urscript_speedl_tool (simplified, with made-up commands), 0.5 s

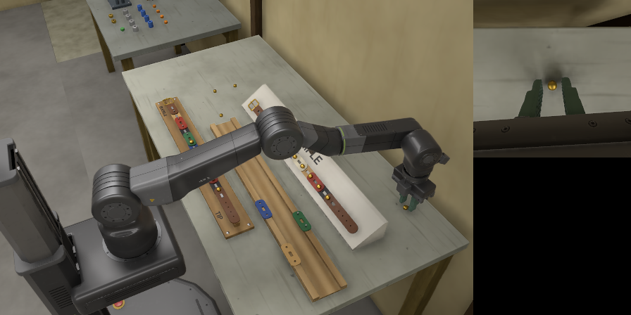R 445 996 804, 8 100 5, 48 0 -88, 25. Base. Camera 1020, -4 70 71, 100 5 0

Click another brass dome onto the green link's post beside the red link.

speedl(in_tool([-0.002, -0.002, 0.014, 0.00, 0.00, 0.00]), a=5)
rq_move(254)
set_base([0.000, 0.000, 0.000])
